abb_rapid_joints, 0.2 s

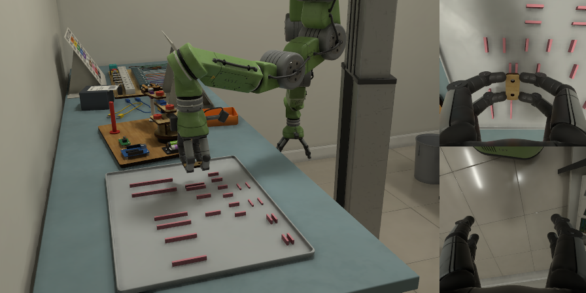R joints 92 2 -12 71 160 72 60, 71 -458 519, 0 0 -100, 99 13 0, 126, tips 18 -74 147, 18 74 147, -18 74 147, -18 -74 147. L joints 43 -13 72 49 127 137 14, 390 492 876, -1 1 -100, -34 94 1, 18, tips 19 17 130, 18 -18 130, -18 -17 130, -18 17 130. Torso joints 704. Base. Camera 246 1480 1314, 8 -93 -36, -100 -7 -3
T_ROB_R: MoveAbsJ [92.2,1.8,-11.7,70.8,160.2,71.7,60.3], vmax, fine, tool0;
T_ROB_R: g_MoveTo 126.1;
T_ROB_R: Set_thumb [18.4,-73.9,146.7];
T_ROB_R: Set_index [18.4,73.7,146.7];
T_ROB_R: Set_middle [-18.4,73.7,146.7];
T_ROB_R: Set_ring [-18.4,-73.7,146.7];
T_ROB_L: MoveAbsJ [43.2,-12.9,71.8,48.5,127.4,137.2,14.3], vmax, fine, tool0;
T_ROB_L: g_MoveTo 18.2;
T_ROB_L: Set_thumb [18.6,16.7,129.9];
T_ROB_L: Set_index [18.4,-17.6,129.8];
T_ROB_L: Set_middle [-18.4,-16.9,129.8];
T_ROB_L: Set_ring [-18.4,17.0,129.8];
Set_torso [704.0];
Set_base [0.0,0.0,0.0];

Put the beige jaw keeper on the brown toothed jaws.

T_ROB_R: MoveAbsJ [92.2,1.8,-11.7,70.7,160.2,71.7,60.3], vmax, fine, tool0;
T_ROB_R: Set_thumb [18.4,-73.8,146.7];
T_ROB_R: Set_index [18.4,73.6,146.7];
T_ROB_R: Set_middle [-18.4,73.6,146.7];
T_ROB_R: Set_ring [-18.4,-73.6,146.7];
T_ROB_L: MoveAbsJ [43.3,-13.0,73.3,47.8,126.3,138.7,13.2], vmax, fine, tool0;
T_ROB_L: g_MoveTo 3.4;
T_ROB_L: Set_thumb [18.6,14.3,128.5];
T_ROB_L: Set_index [18.4,-13.4,128.3];
T_ROB_L: Set_middle [-18.4,-12.0,127.3];
T_ROB_L: Set_ring [-18.4,11.7,127.4];
Set_base [-0.1,-0.1,0.0];
